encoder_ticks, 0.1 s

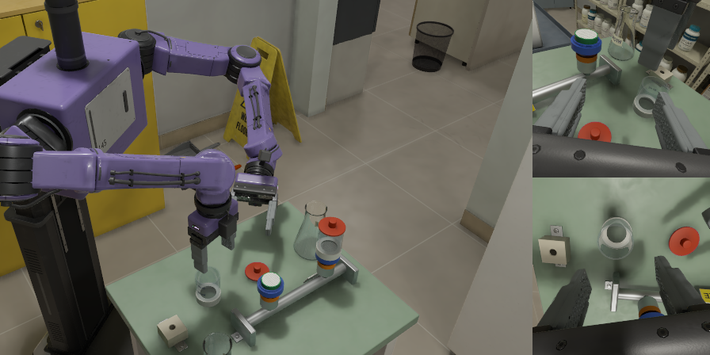R joints 140 46 39 114 94 81 -134, 459 -223 143, 0 0 -100, 36 93 0, 73. L joints 78 34 86 101 -42 -18 126, 496 -109 130, 13 -94 -30, -99 -14 0, 76. Torso joints 754. Base. Camera 744 -953 955, -19 76 -62, 96 28 4
3642,2567,2490,3346,3115,2975,520,73,2932,2432,3022,3195,1566,1839,3484,76,754,0,0,2048

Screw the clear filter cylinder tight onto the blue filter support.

3636,2587,2484,3389,3090,2954,264,73,2932,2432,3022,3195,1567,1839,3484,76,754,0,0,2048
